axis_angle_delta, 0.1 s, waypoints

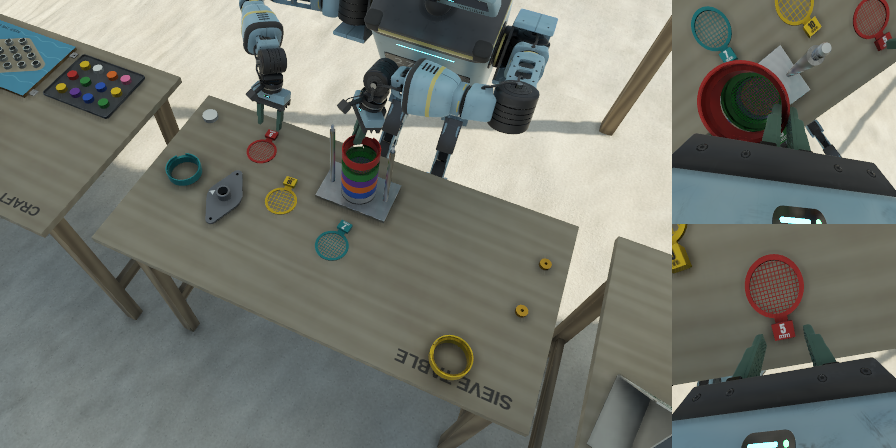R 388 -395 58, 26 -1 -97, 2 -100 1, 53. L 440 -81 195, 17 -19 -97, -76 -65 0, 9. Base. Camera 1297 247 1241, -48 -22 -85, -42 91 1

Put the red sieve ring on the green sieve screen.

right position: 0.2 0.2 -3.6
left position: -0.1 -0.1 -1.8; gripper: 0.0
base: 0.0 0.0 0.0
